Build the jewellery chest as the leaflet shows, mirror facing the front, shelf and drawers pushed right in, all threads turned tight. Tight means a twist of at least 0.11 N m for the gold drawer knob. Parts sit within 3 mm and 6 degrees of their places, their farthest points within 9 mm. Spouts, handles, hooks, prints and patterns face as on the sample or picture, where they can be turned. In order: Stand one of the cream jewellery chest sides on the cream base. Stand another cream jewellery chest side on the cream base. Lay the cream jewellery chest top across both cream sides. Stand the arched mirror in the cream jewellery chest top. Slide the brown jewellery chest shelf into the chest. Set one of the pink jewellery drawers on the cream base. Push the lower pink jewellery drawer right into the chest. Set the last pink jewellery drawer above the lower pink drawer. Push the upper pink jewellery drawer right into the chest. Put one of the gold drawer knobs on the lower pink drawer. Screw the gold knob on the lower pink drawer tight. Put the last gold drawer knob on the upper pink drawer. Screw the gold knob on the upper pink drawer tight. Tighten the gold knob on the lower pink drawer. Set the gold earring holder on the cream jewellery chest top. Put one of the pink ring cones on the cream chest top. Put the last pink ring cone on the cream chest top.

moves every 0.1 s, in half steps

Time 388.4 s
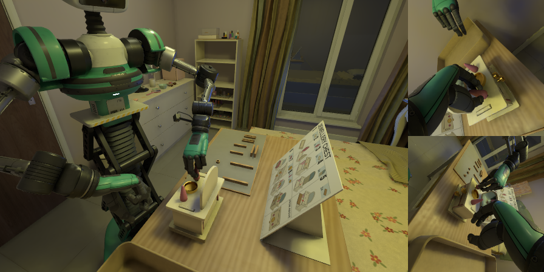C527 R457594337539591484553491584024t515527625i523566625m506566625r490541566l479539559e352556355 L490605388513599494539500592011t515468624i524443626m507442625r490457556l478458551e502545495

L500510500
L500506500
hold
hold
L500508500
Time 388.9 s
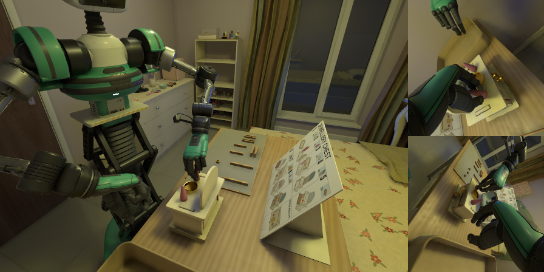C527 R457594337539591484553491584024t515527625i523566625m506566625r490541566l479539559e352556355 L490605387513599494539501592011t515468624i524443626m507442625r490457556l478458551e502545495

L499512502
L499518502
L501522502
L501524502
L501524504
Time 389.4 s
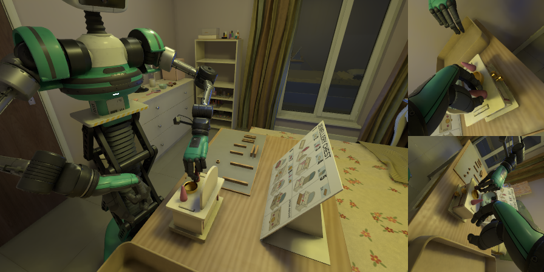C527 R457594337540591484553491584024t515527625i523566625m506566625r490541566l479539559e352556355 L490607387513599493539501592011t515469625i524444625m507442625r490457556l478458551e501546495

L501526502
L501526502t502481494m499508497
hold
hold
L501520502502500501500t501490498i499505499m500504499
L501514502t501500500i501500500m501500500
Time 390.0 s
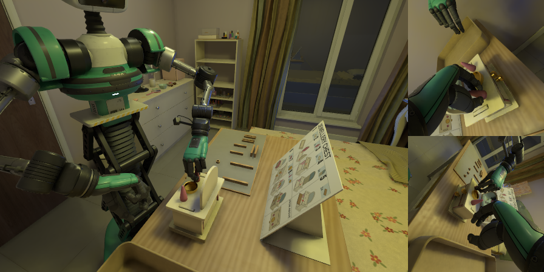C527 R456594337540590484553491584024t515527625i523566625m506566625r490541566l479539559e352556355 L490608388514599493539501592012t514470625i524444626m506442625r490457556l478458551e501546495

L502508501500500500500t500501500i500499500m500499500
L500500500t500501500i500498500m500498500
L500492500t500501500i499498500m500498500
L500488500t500501500i499498500m500497500
L500486500t500507499i500489499m500491500r500502504l501502502
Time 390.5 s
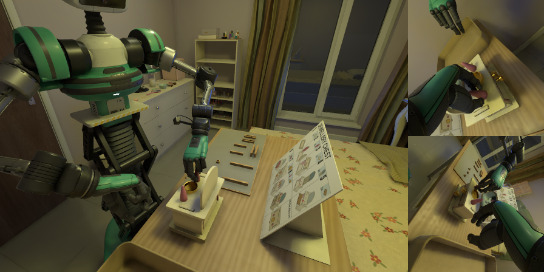C527 R457594337539591484553491584024t515527625i523566625m506566625r490541566l479539559e352556355 L490607387514599493539501592019t515473625i524441626m506438625r490457556l478458551e502546495

L500484500i500488499m500490500r500501504l500501503
L500484500t500504500i500490500r500502507l500502506
L500486500m500496500l500501504e504490501
Lt501499500r500501505e504490501
Lr500500502l500500502
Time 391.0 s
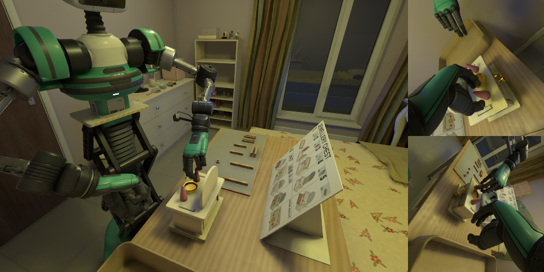C527 R457594337539591484553491584024t515527625i523566625m506566625r490541566l479539559e352556355 L490604387514599493539501592035t515479625i524429626m506429625r490460564l478460557e502544495

Lr500500502
hold
L500496500l501500501
L500486500l501501501
L499470502
L497452510
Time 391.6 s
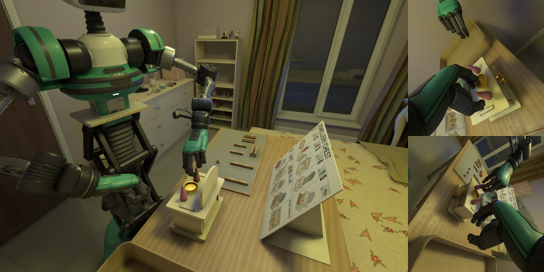C527 R457594337539591484553491584024t515527625i523566625m506566625r490541566l479539559e352556355 L490601388514599493539501592034t515478624i524429626m506429625r490460566l479461559e503543496

L494442523
L489448547
L483460568
L482470580
L482478580499502502500
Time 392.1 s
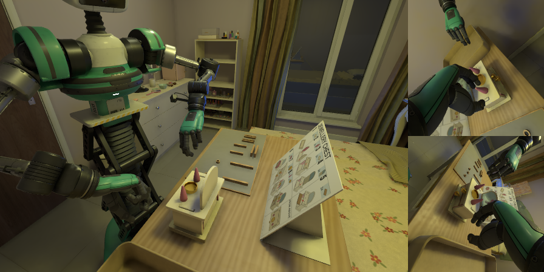C527 R457594337539591484553491584024t515527625i523566625m506566625r490541566l479539559e352556355 L487589400514599492539502592034t515478624i524429626m506429625r490460566l479461559e505538508

L484486564
L490490543
L495496519
L498498506
hold
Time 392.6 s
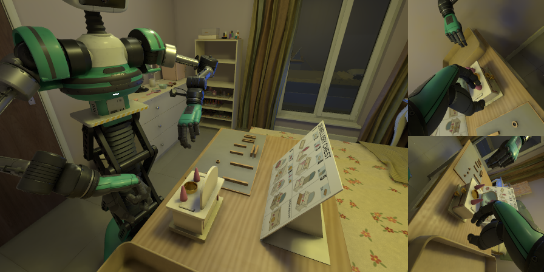C527 R457594337539591484553491584024t515527625i523566625m506566625r490541566l479539559e352556355 L484587410513599492539502592034t515478624i524429626m506429625r490460566l479461559e504536518

hold
R498498501t500498500i500503500m500503500 L499498502t500503500i500497500m500497500
R494496500t500492500i500509500m500509500 L496498505t500509500i500491500m500491500
R488494499t500487500i500514500m500514500 L494494509t500514500i500486500m500486500
R484492498t500483500i500517500m500516500 L491492512t500517500i500484500m500484500
R482492497t500482500i500517500m500517500 L490490514t500517500i500483500m500483500
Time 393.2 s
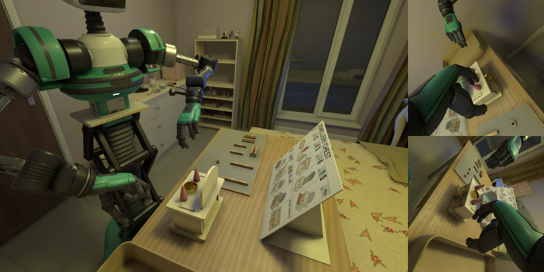C527 R455594337539591484554491584045t515517625i523577625m506578625r490541566l479539559e350555355 L484586411513599492539502592056t515489624i524417626m507417625r490460566l479461559e503535520

R484490498t500482500i500517500m500517500 L489492516t500517499i500483499m500483500
R482490497t500482499i500513501m500517500 L489492516t500515498i500485498m500485500
R482490497t500485498i500512500m500515500 L490490514
R485492500i500507499 L491490512
R488492499i500505498 L493492511t500502500
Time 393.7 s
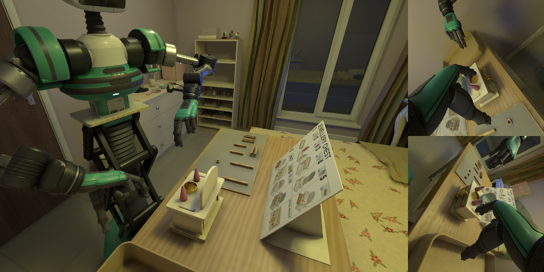C527 R451591336540591484553491584096t515490624i523602625m506604626r490541566l479539559e346553355 L481584415513599492539502592096t515511623i524394624m507395625r490460566l479461559e503534523

Lm500499500
L498498501
R500500500
L500500500
hold
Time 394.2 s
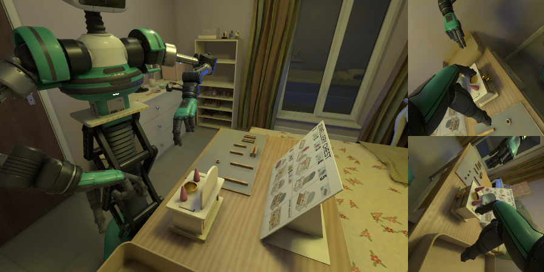C527 R450591336539591484553491584096t515488623i523602626m506606626r490541566l479539559e345552355 L480583416513599492539502592096t515512623i524394624m507394625r490460566l479461559e503534523

hold
hold
hold
hold
hold
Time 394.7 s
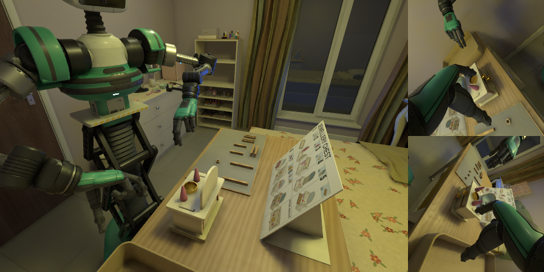C527 R450591336539591484553491584096t515488623i523602626m506606626r490541566l479539559e345552355 L480583416513599492539502592096t515512623i524394624m507394625r490460566l479461559e503534524

hold
hold
hold
hold
hold
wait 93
done
